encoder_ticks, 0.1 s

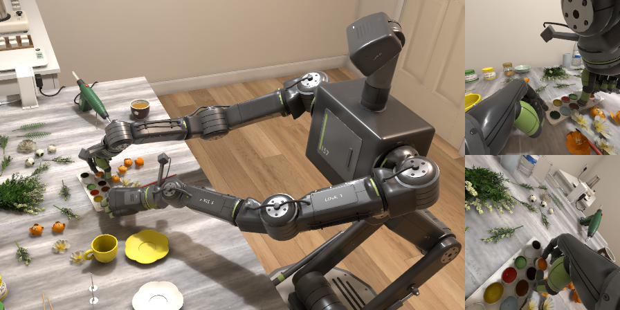R joints 63 23 -36 50 7 -92 73, 653 -389 17, -1 0 -100, 37 -93 -1, 15, tips 17 22 107, 18 60 108, 7 45 64, -10 43 57, -21 41 52. L joints 68 -16 -83 38 14 -24 100, 650 -247 29, 25 -64 -73, -95 0 -32, 0, tips 21 -44 80, 18 -48 125, 6 -44 74, -10 -40 66, -22 -38 60. Torso joints 287. Camera 825 831 990, -36 -72 -59, -91 41 7
2761,2306,1642,2613,2122,1000,2882,15,17,22,107,18,60,108,7,45,64,-10,43,57,-21,41,52,2821,1866,1102,2475,2205,1773,3181,0,21,-44,80,18,-48,125,6,-44,74,-10,-40,66,-22,-38,60,287

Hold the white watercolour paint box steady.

2758,2306,1642,2606,2120,1011,2883,1,17,23,106,19,54,105,7,45,64,-10,43,57,-20,40,53,2819,1850,1104,2445,2198,1786,3182,0,21,-44,80,18,-48,125,6,-43,75,-10,-40,66,-23,-38,61,287
